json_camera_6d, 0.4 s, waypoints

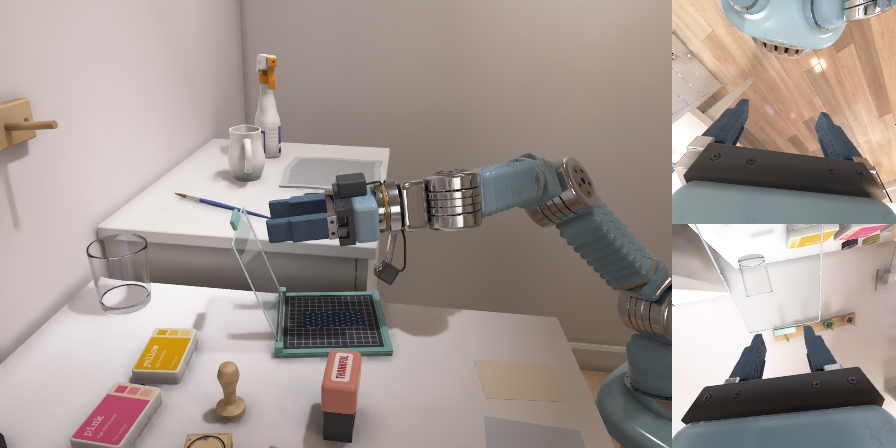R -73 -5 681, -99 12 -2, 6 40 -91, 54. L 572 47 603, -2 92 40, 61 33 -72, 94. Camera 1179, 2 -91 -40
{"right": {"position": [-0.073, -0.005, 0.681], "rotation": [0.100, 0.909, 0.405, 0.064, 0.400, -0.914], "gripper": 0.054}, "left": {"position": [0.572, 0.047, 0.603], "rotation": [0.791, -0.233, 0.565, 0.611, 0.329, -0.720], "gripper": 0.094}}

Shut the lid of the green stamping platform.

{"right": {"position": [-0.085, -0.018, 0.675], "rotation": [-0.013, 0.916, 0.400, 0.064, 0.400, -0.914], "gripper": 0.054}, "left": {"position": [0.572, 0.047, 0.603], "rotation": [0.791, -0.232, 0.566, 0.611, 0.330, -0.720], "gripper": 0.094}}
